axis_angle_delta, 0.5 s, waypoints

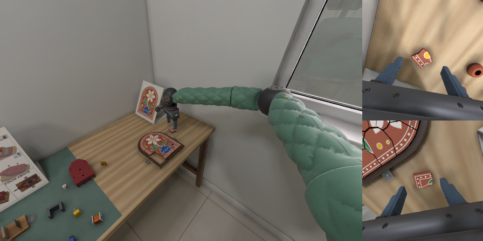R 900 -80 819, 0 0 -100, 92 40 0, 70. L 195 1147 818, 0 0 -100, -57 -82 0, 80. Base. Camera 145 -8 1430, 78 -14 -61, -17 -99 1

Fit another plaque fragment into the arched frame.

right position: 0.1 0.1 -2.6; rotation: -0.11 0.10 0.99 0.5; gripper: 5.7
left position: 0.1 0.1 -2.3; rotation: -0.14 0.13 0.98 0.5; gripper: 6.6
base: 0.0 0.0 0.0
